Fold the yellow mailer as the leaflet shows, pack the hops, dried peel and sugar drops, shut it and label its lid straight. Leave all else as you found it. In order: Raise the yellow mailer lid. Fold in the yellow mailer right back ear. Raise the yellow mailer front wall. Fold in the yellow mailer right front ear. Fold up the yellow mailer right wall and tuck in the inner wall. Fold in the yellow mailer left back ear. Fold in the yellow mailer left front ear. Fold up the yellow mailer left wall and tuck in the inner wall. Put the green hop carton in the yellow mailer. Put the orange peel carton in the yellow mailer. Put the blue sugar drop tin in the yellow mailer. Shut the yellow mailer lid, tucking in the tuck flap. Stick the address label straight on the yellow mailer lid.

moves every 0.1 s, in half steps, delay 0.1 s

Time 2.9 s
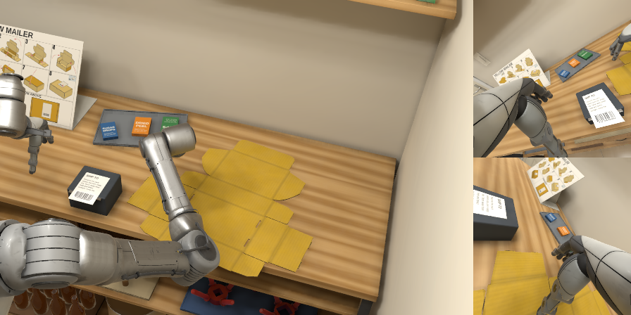C541 R465804578510599502454503589104t509490633i525612635m507613635r489613631e489771471 L384772554500600500497500400103t509510633i525388635m506387635r489387631e299700523

R455478527502486494500
R470484516503490497500
R483492507
hold
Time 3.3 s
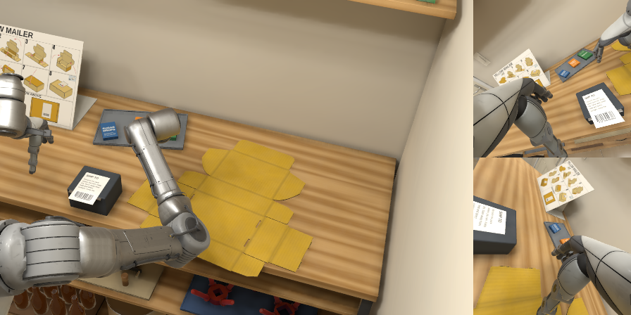C541 R455800584514599504445505583104t509490633i525612635m507613635r489613631e484768480 L384772554500600500497500400103t509510633i525388635m506387635r489387631e299700523

hold
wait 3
R497494497
R496494496
hold
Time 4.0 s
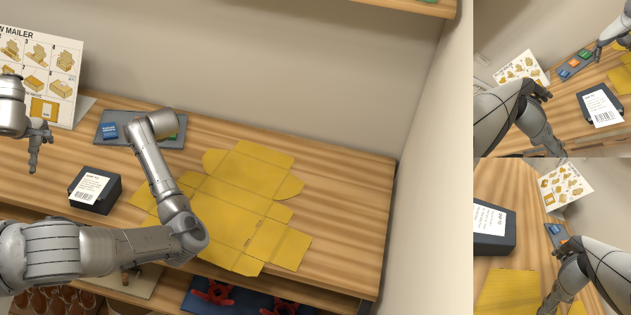C541 R455799585514599504445505583104t509490633i525612635m507613635r489613631e483768480 L385772554500600500497500400103t509510633i525388635m506387635r489387631e299700523

hold
hold
B501498498
B506492489
B513481475
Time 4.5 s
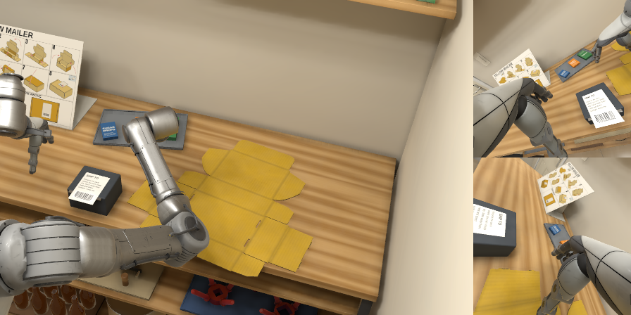C541 R455799584514599504445505583104t509490633i525612635m507613635r489613631e484768480 L385772554500600500497500400103t509510633i525388635m506387635r489387631e299700523

R507502501500500500500 B520469460
B526459448
B531452438
B533448432
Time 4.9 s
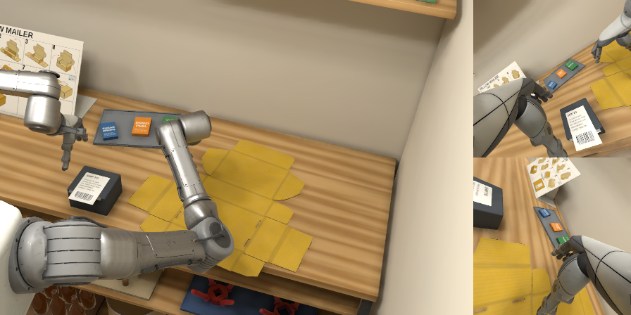C541 R486799582515599502454505589104t509490633i525612635m507613635r489613631e503768475 L412772559500600500486500401103t509510633i525388635m506387635r489387631e325700537

B533447431
B532449433
B529453438
B525460447
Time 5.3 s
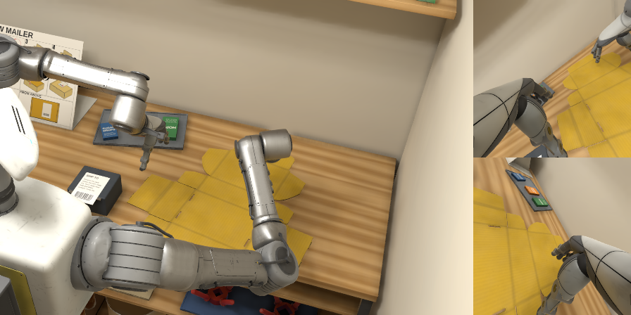C541 R542799568515599499473505596104t509490633i525612635m507613635r489613631e538768459 L466772560500600500467500406103t509510633i525388635m506387635r489387631e375700556

B520470460
B513481475
B505492489
hold
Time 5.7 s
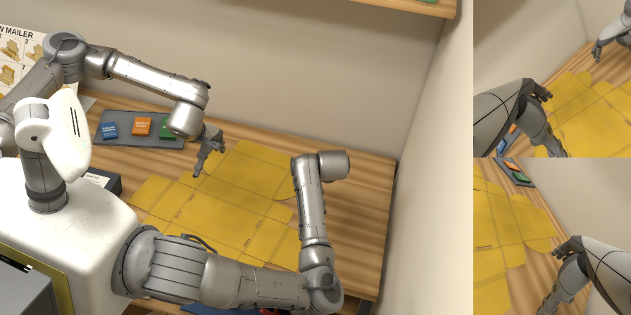C541 R575800553514599498485504599104t509490633i525612635m507613635r489613631e557768446 L499772555499600500455500410103t509510633i525388635m506387635r489387631e406699562

hold
hold
hold
hold
